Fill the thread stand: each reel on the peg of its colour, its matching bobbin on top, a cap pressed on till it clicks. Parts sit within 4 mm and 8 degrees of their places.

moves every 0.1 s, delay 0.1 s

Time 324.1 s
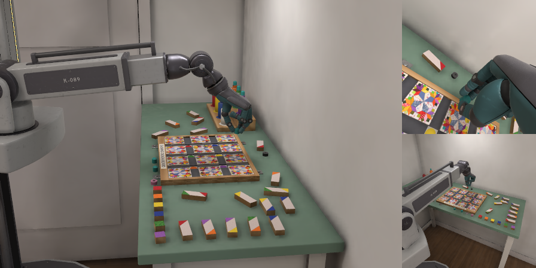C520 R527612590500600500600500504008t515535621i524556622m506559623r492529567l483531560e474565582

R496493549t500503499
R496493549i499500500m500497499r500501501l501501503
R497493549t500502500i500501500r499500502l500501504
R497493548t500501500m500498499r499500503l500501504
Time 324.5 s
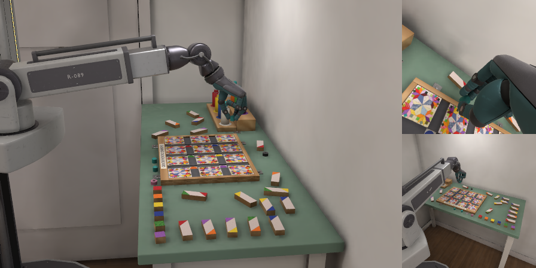C520 R525609610500600500600500504008t515534622i524556622m506559623r492530569l483531561e473563596

R497492549l500500504
R497492549r500500502l500500503
R497493548l500500503
R496493549r500500501l500501503
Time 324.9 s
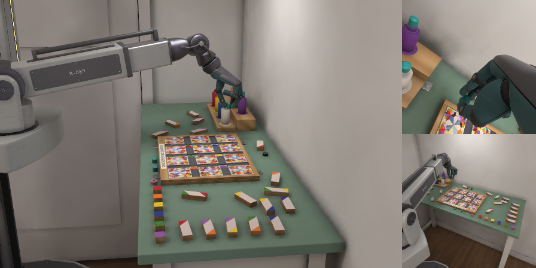C520 R523606632500600500600500504009t516534622i524557622m506559623r492530573l482531565e473560615

R496493549t499501500m500499500r500501501
R497493549r500501501l501501502
R497493549l501500502
R497496548r500500501
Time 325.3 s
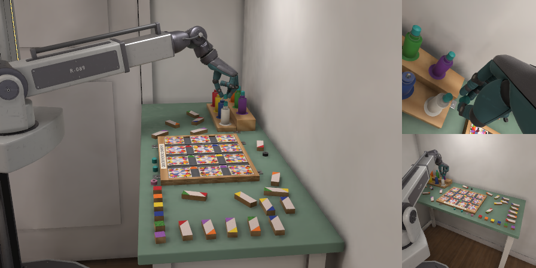C520 R521603654500600500600500504010t515533622i524557622m507559623r492531575l482532567e473557634

R497499548l500500502
R497504540
R498511527t500501499
R499511515
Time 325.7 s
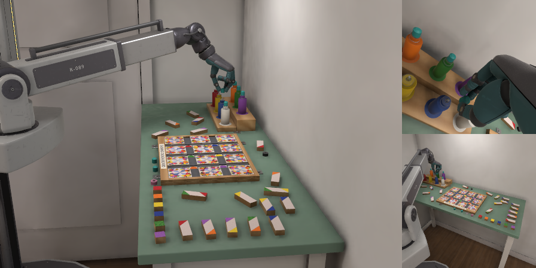C520 R520605675500600500600500504010t515533622i524557622m507559623r492531576l482531568e473558654

R500506505
hold
Rt501503499m500498499
Rt501504499i500499500r500500498l501500499
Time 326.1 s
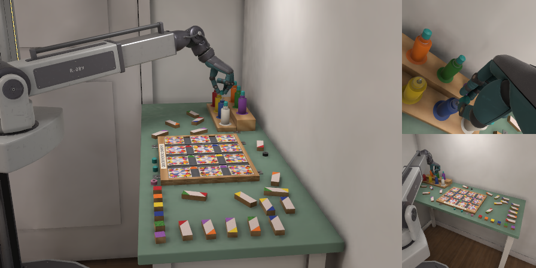C520 R519606676500600500600500504010t515533622i524557622m507559623r492531576l482531569e472559656

Rt501505499m500497499r500499497
Rt500505499i499498500r500499496l501500498
R501499498t500504499r500499496l501500498
Rt500503500
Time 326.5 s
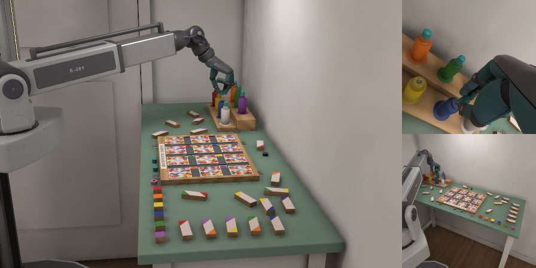C520 R519606676500600500600500504009t516534622i523557622m507559623r492530574l482531566e472559655

Rt500502500i500499500r500500498
Rr499500500l500500501
Rt500502499i501500500
Rm500498499r500500501l500501502
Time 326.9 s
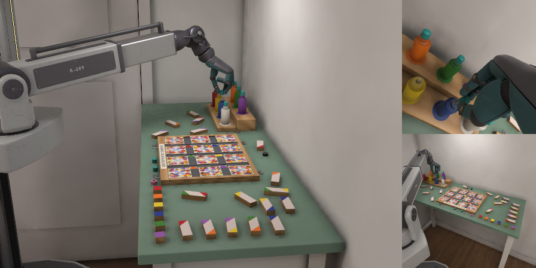C520 R519606676500600500600500504009t516534622i524556622m507559623r491530573l482531566e473559655

R501503499i500501500r500501501l501501502
R502506499t500502499r500501501l501501503
R502507499r500500501
R501507499t500501500r500500501
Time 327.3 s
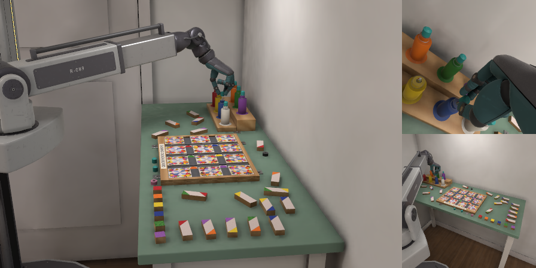C520 R520608676500600500600500504010t516533622i524557622m507559623r492531575l482532567e473560655

R500507499t500502500i500499500
R500507499t500503499r500500499
Rt500504499l501500500
Rt500503499r500500498
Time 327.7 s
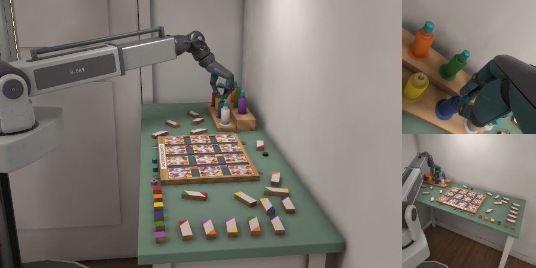C520 R520611676500600500600500504009t516534622i524557622m507559623r492531576l482532568e473563655

hold
Rt500502500
Rt500501500m500499500r500500499
Rr500499500
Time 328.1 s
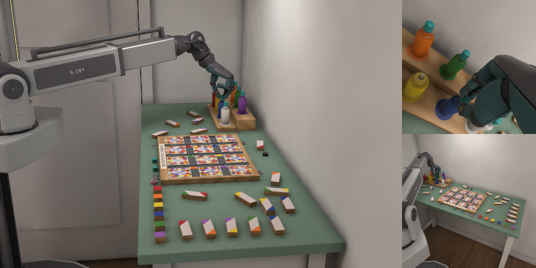C520 R520611676500600500600500504010t516533622i524557622m507559623r492531576l483531568e473563655

Rt500500499i500501500m500501500r500500501l500500501
Rr499500500l500500501
Rt500499500m500501500r500500499l500501500
Rt500498500i500502500m500501499r500500499l500500499
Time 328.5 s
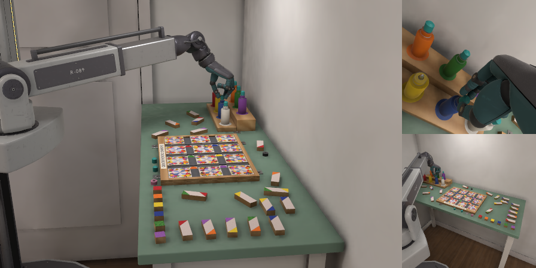C520 R520611676500600500600500504011t516533622i524558622m507560623r491531576l482531568e473563655

Rt500496501i500504501m500503500
Rt500495500i500508501m500506500r500500501l500500501
Rt500497500l500501502
Rt500499500
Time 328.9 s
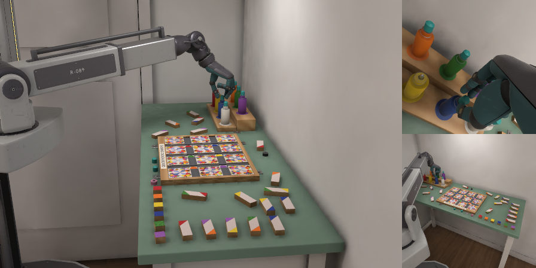C520 R520611676500600500600500504021t515528622i524564623m507565623r492531577l482532568e473563655

Rr500500501l500501502
hold
Rm499500500
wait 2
R499490499t500505500i500494499m500495500
R498482498t500506500i500493499m500494500
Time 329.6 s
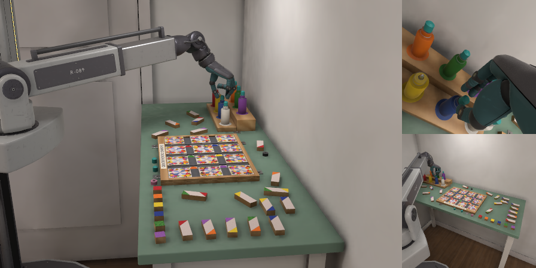C520 R520609676500600500600500504021t515529622i524565623m506565623r492531578l482532570e472562655

R499483498i500493499m500494500
R500489499t500505500i500495499m500494500
R501494499t500505499
Rt499505500
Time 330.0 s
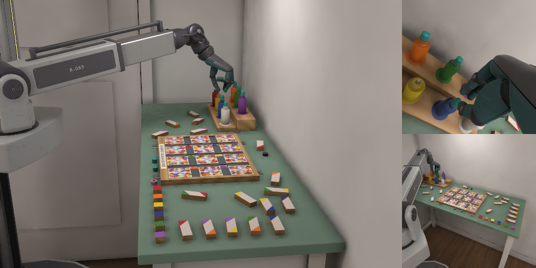C520 R519604676500600500600500504007t516536622i524557622m506558623r492531578l482532570e472557655

Rt500507497i499496499m500496498r500500499
Rt499500500i500499500m500499500r500501500
R500501499t500500501
R500508499t500498501
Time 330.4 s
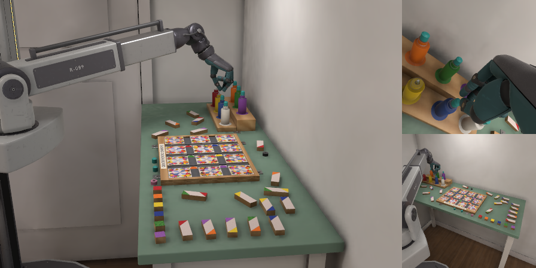C520 R519604676500600500600500504001t515539621i524555621m506556623r492532578l482533570e472557655

R501514499i500501500
R501514499
R500510499
R500508499r500499500
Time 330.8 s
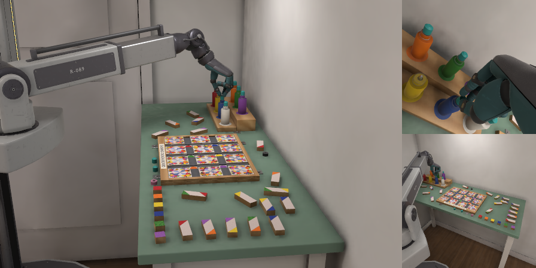C520 R519609676500600500600500504002t515539622i524556621m506556623r492532578l482533570e472562655

R500509499
R501511499m500501500
R501513500i500501500
R501513500t500500501
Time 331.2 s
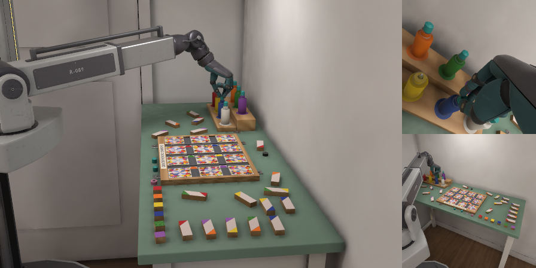C520 R519610676501600500600499504002t515539621i524556621m506555622r492531578l482533570e472563655

R500511499t500499501i500499500
R500503499t500504499i499497499m500498500r500500498l501500500
R501495499t501506498i499496499m500497499r500499496l501499497
R501486499l501499496
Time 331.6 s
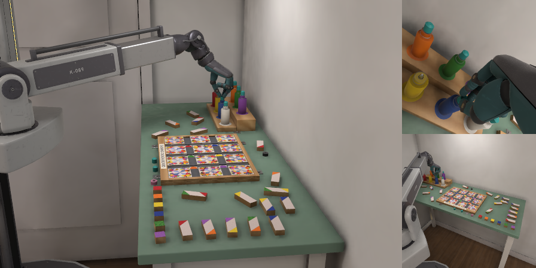C520 R519610676500600500600500504001t515539621i523555621m506556622r492531578l482532570e472563655

R500480499r500499496
R500486499t499497502i501503501m500502501r499501502l500501502
Rt499496502l500501504
hold
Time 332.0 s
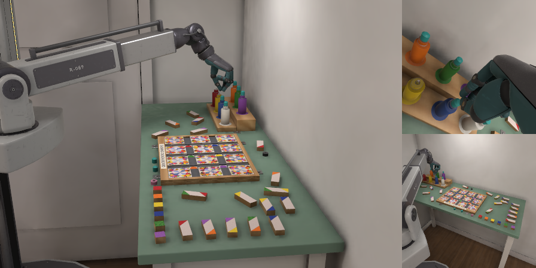C520 R519604676500600500600500504000t515541622i524555621m506555622r491531577l482532568e472557655

hold
hold
B494503500
B483508499
B472514498
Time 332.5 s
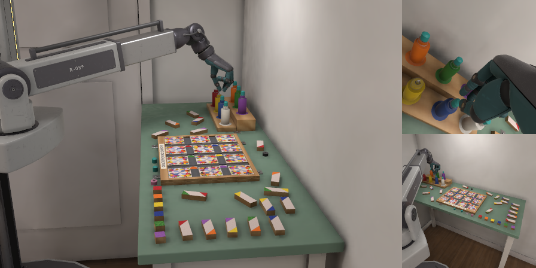C520 R518604677500600500600500504002t515539622i524556622m506556623r491531578l482532570e470557657

B463519498
B458522499
B454524498
B453524498
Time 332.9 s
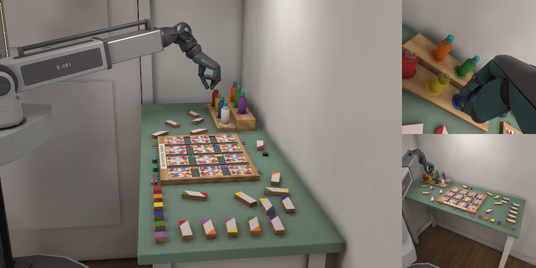C520 R503604688500600500600500504002t515539622i524556622m506556623r491531578l482532570e454557669

B456522498
B463519499
B471515499
B482509499
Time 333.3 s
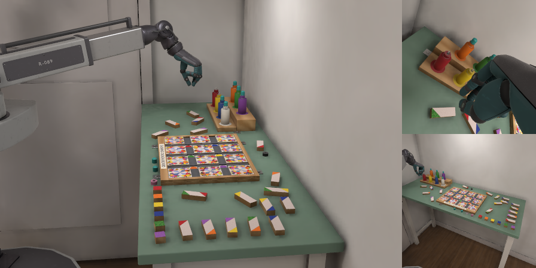C520 R487604699500600500600500503002t515539622i524556622m506556623r491531578l482532570e439557679

hold
hold
hold
hold
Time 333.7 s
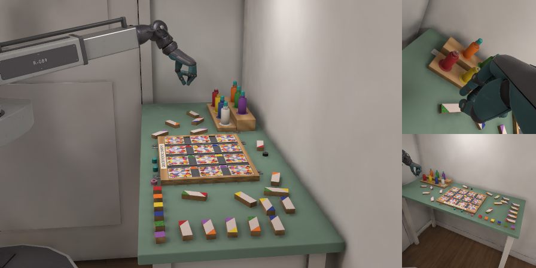C520 R485604700500600500600500503002t515539622i524556622m506556623r491531578l482532570e438557680

hold
hold
hold
R499495489500504500500t500498500i500502500m500502500
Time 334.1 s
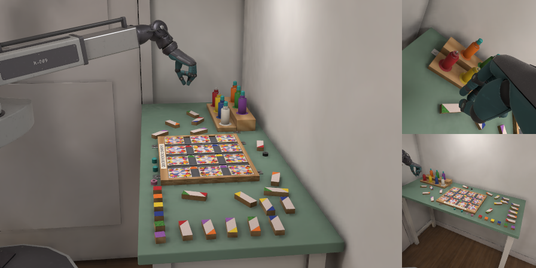C520 R485604701500600500600500503002t515539622i524556622m506556623r491531578l482532570e438557680

R497492478500508500500t500495500i500505501m500506500
R495495466500512500500t500491500i500508501m500509500
R494500457500516500500t500492500i500508501m500509500
R493505452500518500500t500494500
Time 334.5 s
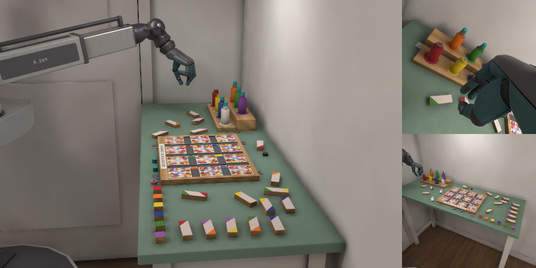C520 R483602690500600500599500488014t515533622i524562623m506562623r491531578l482532570e435556675

R492507451500518500500
R492508450499518500500
R492508451499518501500
R493508451499519501500
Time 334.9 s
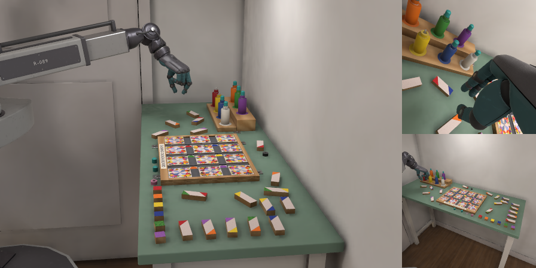C520 R479605668500600501592500462022t515529622i524566623m506566623r491531578l482532570e431558663

R493509452499519500500
R493509451499518500500
R492509451500518500500
R493508451500518500500
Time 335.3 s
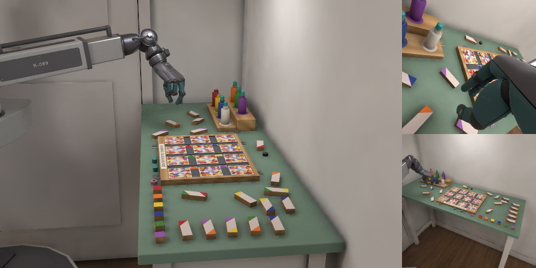C520 R475609645500600501576500435022t515529622i524566623m506566623r491531578l482532570e429563648

R493508450499519501500
R493509451499519501500
R492509451499518500500
R492509451499518500500
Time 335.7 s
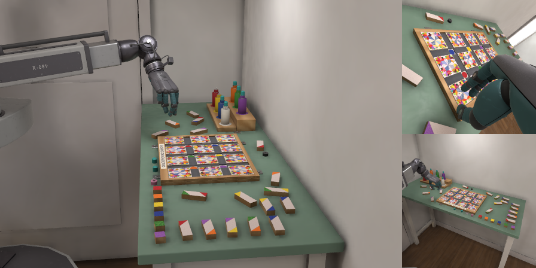C520 R472613623500600501555500416022t515529622i524566623m506566623r491531578l482532570e430566635

R493509451499518501500
R493509452500518501500
R493508452500519500500
R493509451499519500500
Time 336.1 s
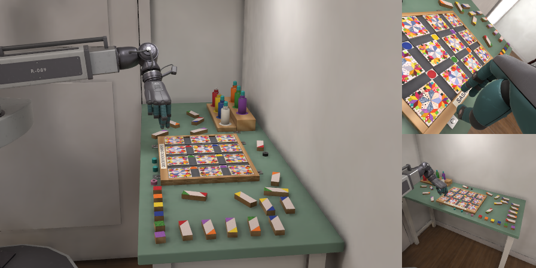C520 R469617605500600501533501406022t515529622i524566623m506566623r491531578l482532570e432568624

R492510450499518501500
R492511452499518501500
R493512454499517500500
R495513463499514500500
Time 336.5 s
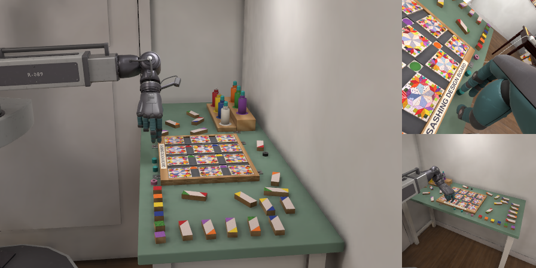C520 R465622581500600500503500400022t515529622i524566623m506566623r491531578l482532570e435573606

R497514474500510500500
R499509486500505500500
hold
hold
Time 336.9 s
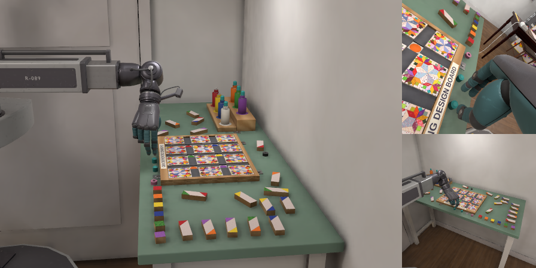C520 R464626574500600501493501400022t515529622i524566623m506566623r491531578l482532570e437576600

hold
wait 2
R500500500
hold
hold
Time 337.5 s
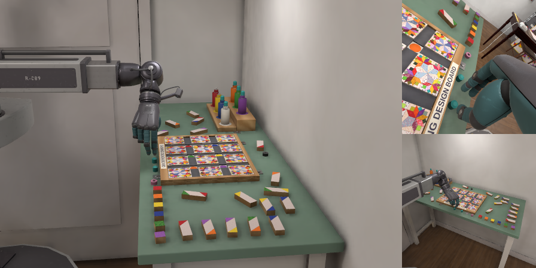C520 R464626574500600500493500400022t515529622i524566623m506566623r491531578l482532570e437576601

hold
R503510501
R504520503
R503519503
R501514501
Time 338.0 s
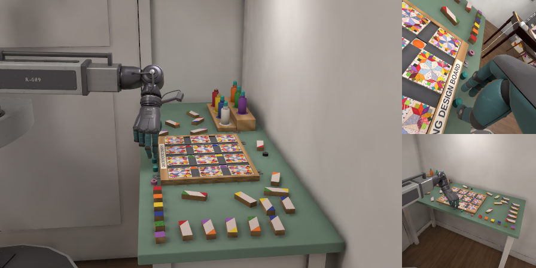C520 R465631575500600500493500400022t515529622i524566623m506566623r491531578l482532570e438581602

R501508499
hold
hold
hold
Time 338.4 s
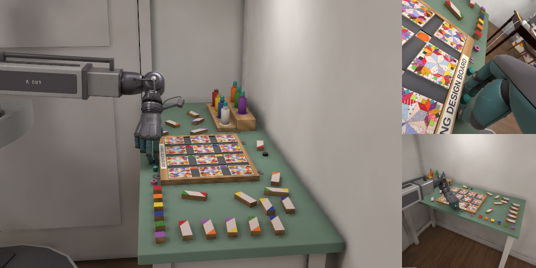C520 R465634575500600500493500400022t515529622i524566623m506566623r491531578l482532570e438583602

Rt500505500i500494499m500497500
Rt500506500i500493499m500496500
Rt500506500
Rm500496501
Rt500500499m501500500
